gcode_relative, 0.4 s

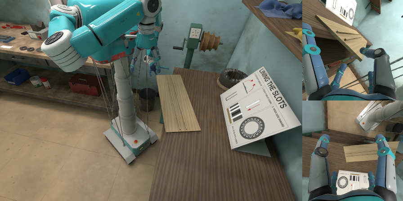R 401 -124 1282, 0 0 -100, 0 100 0, 126, tips 0 -73 123, 72 0 123, 0 72 123, -72 0 123. L 118 274 907, 94 -33 -5, 1 -10 99, 50, tips 0 32 123, 99 0 106, 0 -31 123, -73 0 123. Base. Camera 804 -490 1605, -50 50 -71, 69 73 3

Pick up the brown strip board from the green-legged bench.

T2 G91 G1 X8.9 Y-3.5 Z-0.4 A-5.5 B-0.2 C4.3 S49.6
